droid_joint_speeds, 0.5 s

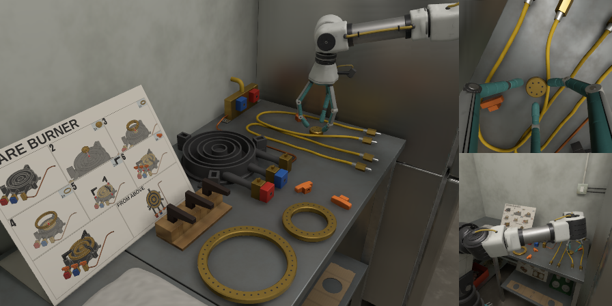R joints 114 60 -121 83 101 -77 -73, 621 -505 858, 0 0 -100, -4 100 0, 51, tips 0 -32 199, 27 16 199, -27 16 199. Torso joints 287. Base. Camera 175 614 1489, 48 -69 -53, -82 -57 0

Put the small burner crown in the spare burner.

[0.00, 0.00, 0.00, 0.01, 0.00, -0.01, 0.00, 0.69, 0.000, 0.000, 0.000, 0.000, 0.000, 0.000, 0.000, 0.000, 0.000, 0.000, 0.000, 0.000, 0.000]
